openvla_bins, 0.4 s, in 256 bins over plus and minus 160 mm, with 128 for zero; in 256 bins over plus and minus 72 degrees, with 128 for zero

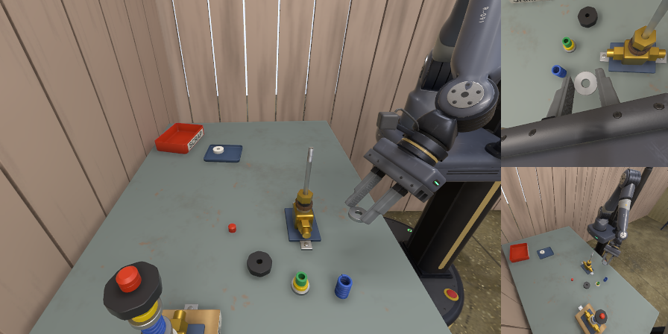R 196 74 445, -59 76 29, -31 -53 79, 33. Base. Camera 444, -3 -83 -56

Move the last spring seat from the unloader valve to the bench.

143 190 155 128 124 126 3 128 128 128
